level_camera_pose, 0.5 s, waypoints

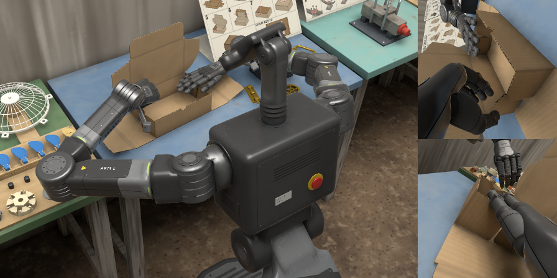R 21 1205 1443, -33 86 -38, -72 -49 -50, 29, tips 54 104 74, 27 143 97, 4 154 102, -18 145 98, -40 122 86. L -178 1123 1312, -39 78 50, -78 1 -62, 26, tips 16 -26 124, 21 -67 125, 4 -68 125, -12 -68 122, -28 -70 110. Base. Camera 1211, 2 69 72, 100 -3 0
R505801611467586462428451450029t500500500i500500500m500500500r500500500l500500500 L456781578461578550422501438026t500500500i500500500m500500500r500500500l500500500 B500500500

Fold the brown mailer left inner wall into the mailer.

R505803611469587461427452451030t501500501i500499500l500499502 L456773575475587542422507438036t499505500i500495500m500495500r500496500l500495500
